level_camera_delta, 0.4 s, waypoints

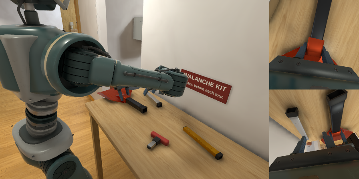R 106 445 894, -26 84 47, -87 1 -50, 56. L -53 514 941, 24 93 -27, -75 0 -66, 47. Base. Camera 542, 1 43 90, 100 -2 0

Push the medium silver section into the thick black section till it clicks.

R554513518508511506500 L500500500500500499490 B500500500
